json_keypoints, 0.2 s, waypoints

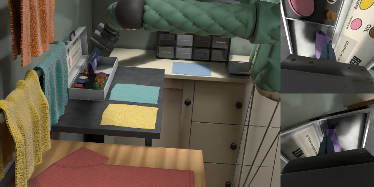R 850 -381 94, 52 1 -85, -85 -2 -52, 2. L 847 -241 93, 52 1 -85, 85 1 52, 2. Base. Camera 476 1702 708, 7 -93 -37, -100 -9 4
{"right": {"points": [787.3, -382.3, 196.4, 859.5, -381.3, 99.9, 840.5, -381.7, 88.3]}, "left": {"points": [784.4, -242.3, 195.8, 856.4, -241.0, 99.1, 837.5, -241.4, 87.6]}, "base": [0.0, 0.0, 0.000]}

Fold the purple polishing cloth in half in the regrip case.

{"right": {"points": [779.0, -383.2, 187.2, 849.2, -382.5, 89.2, 829.2, -382.9, 77.6]}, "left": {"points": [775.9, -241.7, 186.7, 845.8, -240.8, 88.5, 825.9, -241.2, 77.0]}}
